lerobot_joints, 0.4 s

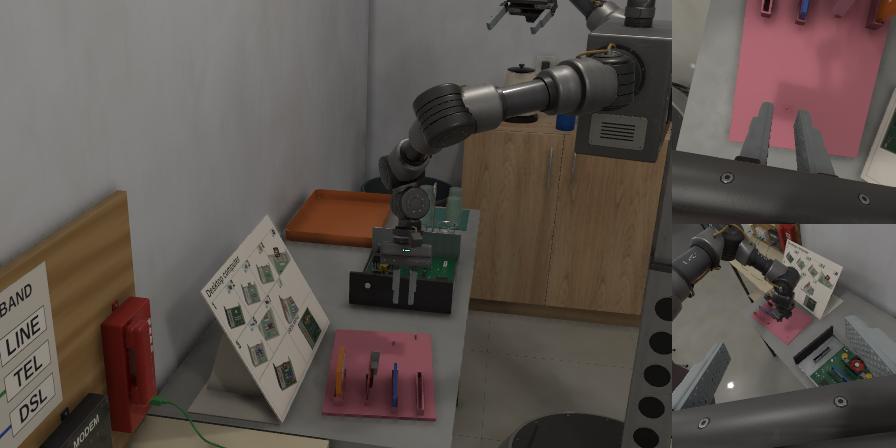R joints 123 30 -67 142 -51 -2 -27, 331 25 667, 26 83 -50, 95 -30 -1, 110. L joints 84 50 -127 99 -68 -18 69, 409 490 128, -10 32 -94, 95 31 1, 22. Torso joints 860. Base. Camera -127 1975 893, 40 -85 -35, -90 -43 1
{"right_j1.pos": 123.4, "right_j2.pos": 30.2, "right_j3.pos": -67.1, "right_j4.pos": 142.0, "right_j5.pos": -51.4, "right_j6.pos": -2.1, "right_j7.pos": -26.9, "right_grip.pos": 100, "left_j1.pos": 84.4, "left_j2.pos": 50.3, "left_j3.pos": -127.2, "left_j4.pos": 98.5, "left_j5.pos": -67.5, "left_j6.pos": -17.8, "left_j7.pos": 68.8, "left_grip.pos": 20, "t1.pos": 860.1, "forward.pos": 0.0, "left.pos": 0.0, "turn_left.pos": 0.0}

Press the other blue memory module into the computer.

{"right_j1.pos": 123.4, "right_j2.pos": 30.2, "right_j3.pos": -67.1, "right_j4.pos": 142.0, "right_j5.pos": -51.4, "right_j6.pos": -2.2, "right_j7.pos": -26.9, "right_grip.pos": 100, "left_j1.pos": 80.4, "left_j2.pos": 62.4, "left_j3.pos": -123.0, "left_j4.pos": 89.9, "left_j5.pos": -64.0, "left_j6.pos": -17.3, "left_j7.pos": 50.3, "left_grip.pos": 20, "t1.pos": 860.6, "forward.pos": 0.1, "left.pos": 0.0, "turn_left.pos": 0.0}
